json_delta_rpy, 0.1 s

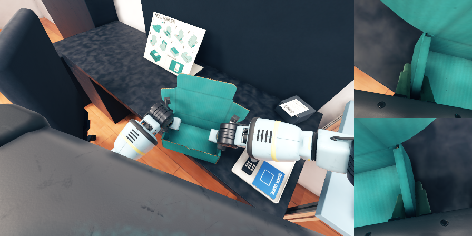R 523 -38 764, 42 2 -91, 4 -100 0, 9. L 519 202 769, 43 1 -90, 4 -100 0, 9. Base. Head 21 53. Camera 138 27 1384, 56 22 -80, 36 -93 0

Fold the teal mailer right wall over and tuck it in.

{"right": {"grip": 0.24}, "left": {"grip": 0.24}}
